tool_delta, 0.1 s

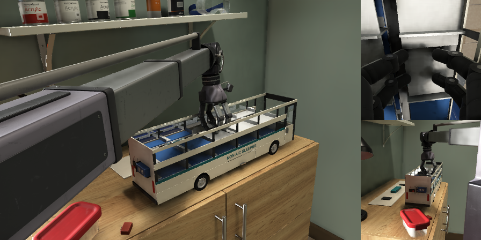R 100 369 924, 7 99 -9, 59 -12 -80, 29, tips 18 -23 146, 18 22 146, -18 23 146, -18 -22 146. Camera 539, -2 34 94, 100 5 0

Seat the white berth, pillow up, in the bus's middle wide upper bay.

R500501493500500500499t500501500i500500500m500500500r500500500
